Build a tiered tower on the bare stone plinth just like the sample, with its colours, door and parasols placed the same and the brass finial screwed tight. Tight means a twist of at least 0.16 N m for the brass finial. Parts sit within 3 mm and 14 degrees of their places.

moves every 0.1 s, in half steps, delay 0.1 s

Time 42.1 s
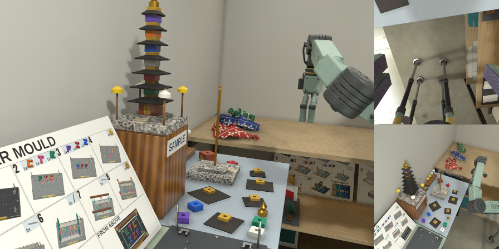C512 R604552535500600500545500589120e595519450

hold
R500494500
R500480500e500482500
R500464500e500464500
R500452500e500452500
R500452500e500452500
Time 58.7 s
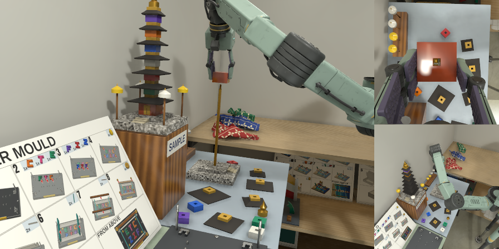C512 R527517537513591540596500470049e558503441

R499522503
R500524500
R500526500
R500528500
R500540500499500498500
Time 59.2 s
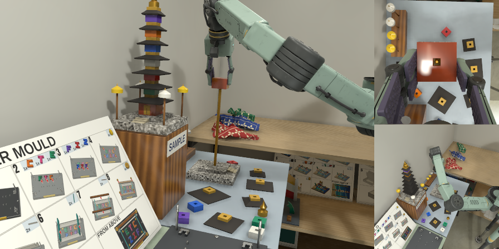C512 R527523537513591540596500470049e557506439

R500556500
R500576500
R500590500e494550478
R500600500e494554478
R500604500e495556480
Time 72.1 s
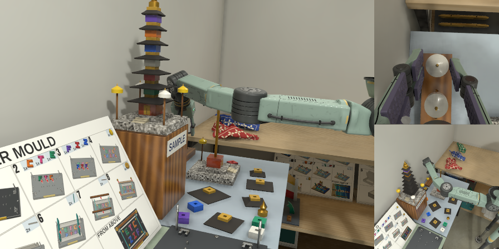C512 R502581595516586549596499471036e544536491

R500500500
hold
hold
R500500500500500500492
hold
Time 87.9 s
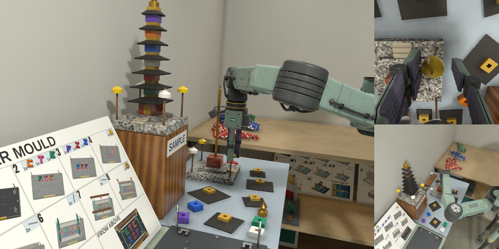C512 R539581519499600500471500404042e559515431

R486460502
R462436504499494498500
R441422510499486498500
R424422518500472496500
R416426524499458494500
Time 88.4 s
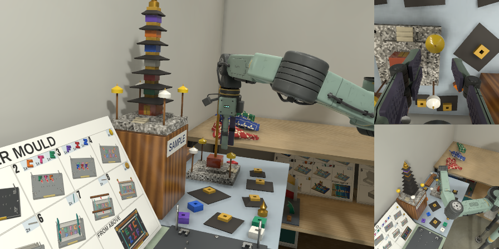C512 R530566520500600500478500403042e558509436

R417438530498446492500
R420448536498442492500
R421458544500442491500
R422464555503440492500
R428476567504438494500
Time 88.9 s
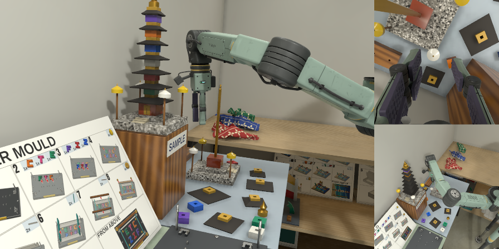C512 R508551530509600502526500403042e552504457

R435486577504438494500
R450500586506440493500
R463514590506442495500
R475528593506440495500
R489538594509440496500
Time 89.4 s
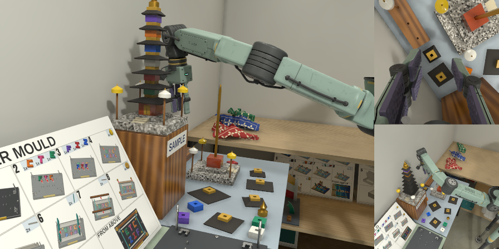C512 R495550551513598513572499431042e548508482

R500548595510442498500
R509558593508448498500
R518568591506460499500
R523572582506476499500
R519562560
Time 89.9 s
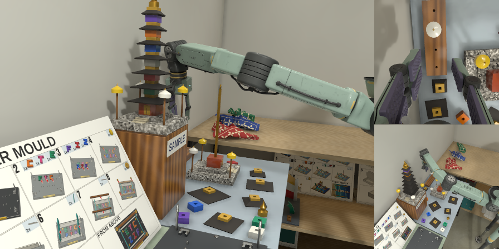C512 R496564575508597523595500468042e547515491

R513548536
R507526514
hold
R500502500
hold
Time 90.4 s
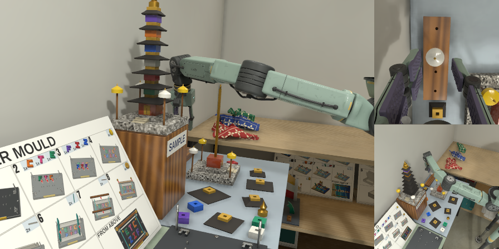C512 R499572581508597525596500471042e547518493

hold
hold
R498512501499498498500
R498526505500498496500
R500536509
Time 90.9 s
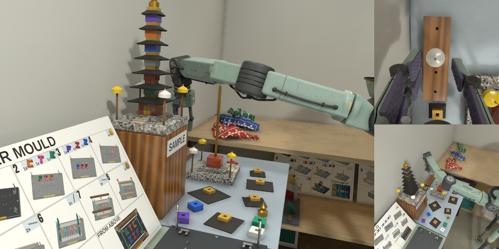C512 R498575582509596525596499471042e547519494

R500534509501500497494
R501526506
R502516504
R501508502
hold
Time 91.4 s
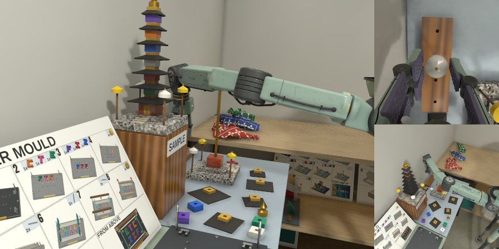C512 R499581584510596525596498471036e546523495

R500500500
R500500500500500500487
R500500500
hold
hold
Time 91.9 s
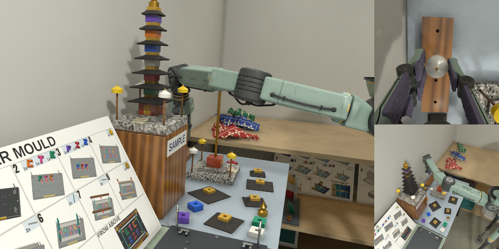C512 R499581584510596525596498471029e546523495

hold
hold
R500502500500500500493
hold
hold
R500502500500500500504
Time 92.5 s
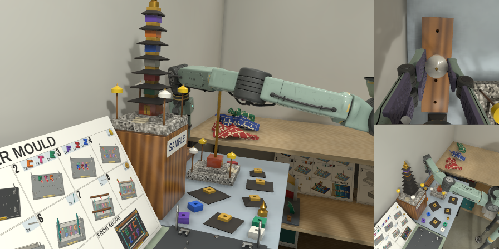C512 R499581584510596526596498471028e546523495

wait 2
R500492500
R500482500
R498468501
R500458500
R505454496
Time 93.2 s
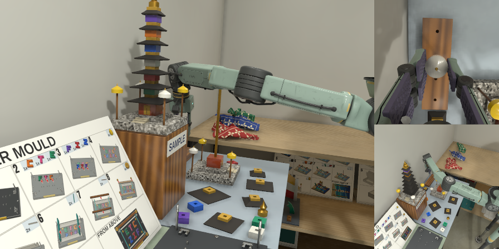C512 R498576584510596525596498471028e547520496

R513454490500502500500
R535452475500512500500
R554450464500528500500
R553462462502546499500
R543478469501560497500
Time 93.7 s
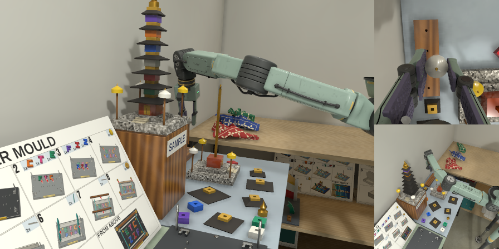C512 R506564578512596524591499459028e547513486

R534490478501570497500
R531492481501570497500
R529494482501570497500
R528496480499568498500
R529498482499570498500
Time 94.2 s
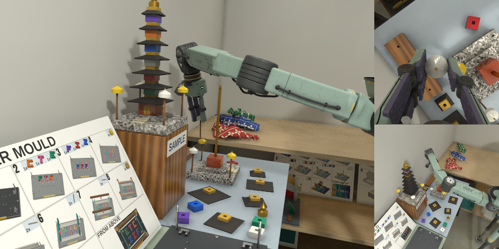C512 R515561572526596514551499414028e547515488

R529498482500570500500
R529498482500570500500
R532500483500570500500
R532500483499570498500
R531502481500568500500
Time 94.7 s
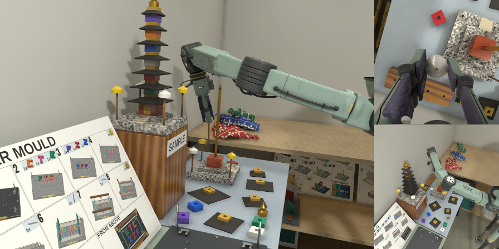C512 R523561567529596496489499401028e547515491

R531502481500568500500e505482497
R531504481500568500500e505480496
R532504483500568500500
R534508482500570500500
R533508480502568499500
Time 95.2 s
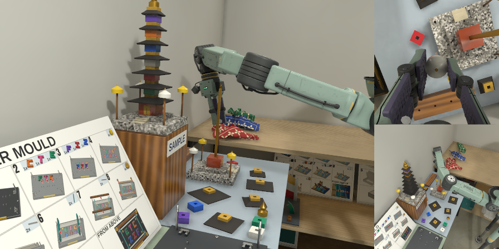C512 R531562562520596480433499426028e548512489

R534508482502570499500
R532508483502568499500e507476481
R533512480500568500500e508472479
R534514478502568499500e503484474
R533518480502568499500
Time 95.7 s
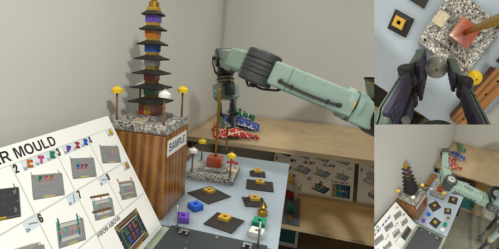C512 R540564557504596473402499481028e548508483

R534528479501564497500
R535536477501558497500
R526540481502538499500
R516538488502520499500
R508524494
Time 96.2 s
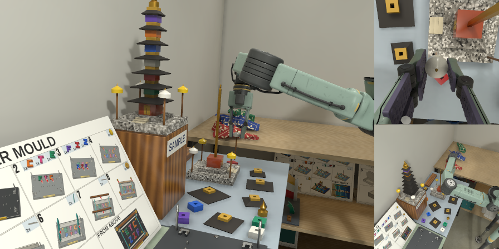C512 R548573552492597475404499528028e547512477

R504508498
hold
hold
R498500501502500499500
R497500499510500498500
R498500496518500496500
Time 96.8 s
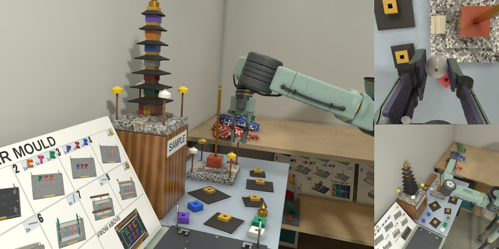C512 R549575551493597476404500530028e547513475

R500502496514500496500
R500506500505500497500
R501510502
R500510500
R500510500
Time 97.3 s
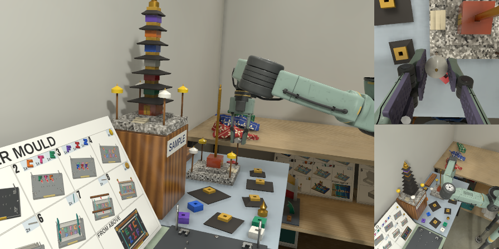C512 R549576551495599484404500530028e546515471

R500510500
R500510500
R500508500
R500510500
R500510500
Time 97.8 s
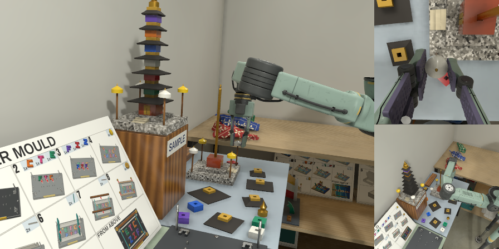C512 R549579551495599484404500530028e546516471

R500510500
R500508500
R500506500
hold
hold
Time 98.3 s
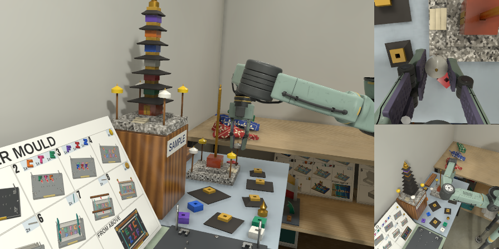C512 R549581551495599484404500530028e546517471

R500502500500500500514
hold
hold
hold
R500498500
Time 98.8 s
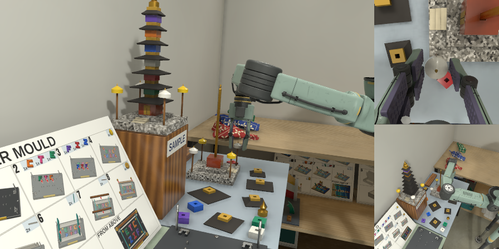C512 R549581551495599484404500530042e546517471

hold
hold
hold
R500486496
R499470487
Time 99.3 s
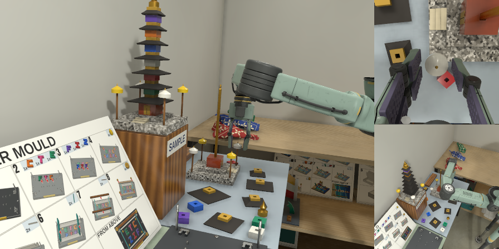C512 R549580551495599484404500530042e546516470

R495456461500502500500
R490452432498506501503
R484458410493516503503
R483470402486526504503
R478482397483534506495
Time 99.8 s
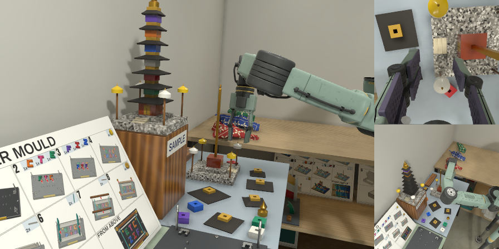C512 R546569533491598481408499540045e550510454

R473494396484538508500
R467508396485540509500
R460522402485540509500
R454540416486538509500
R448558427488536508500
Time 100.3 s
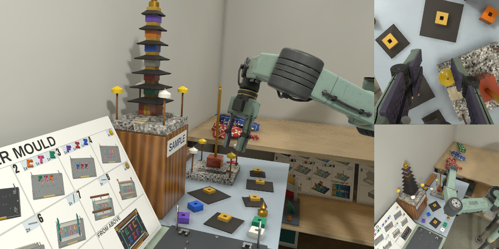C512 R537573507475593474428499569040e559511433

R449572449492526506500e513540456
R455576470495512504500e500546476
R466566485499504503500e496536491
R479546492
R492522497
